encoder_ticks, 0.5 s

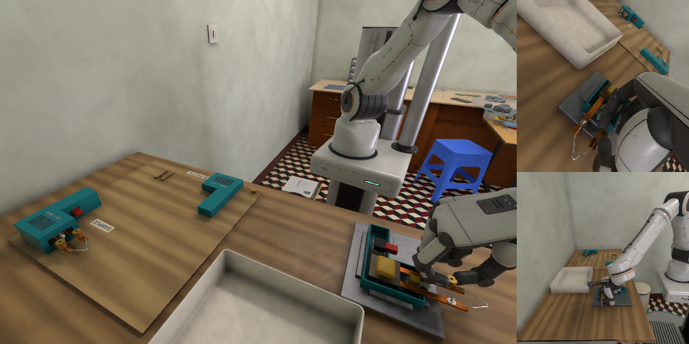R joints -47 30 96 -60 91 106, 510 297 43, 0 0 -100, 32 -95 0, 1, tips 19 50 154, 30 80 157, 9 63 98, -14 59 88, -31 57 79. Torso joints 479. Base. Camera 925 174 433, -71 -48 -51, -57 82 0
1512,2393,3137,1366,3082,3258,1,19,50,154,30,80,157,9,63,98,-14,59,88,-31,57,79,479,0,0,2048

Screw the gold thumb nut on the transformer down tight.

1512,2393,3136,1366,3083,3258,6,26,45,154,25,85,156,9,63,98,-14,59,87,-31,58,79,479,0,0,2048
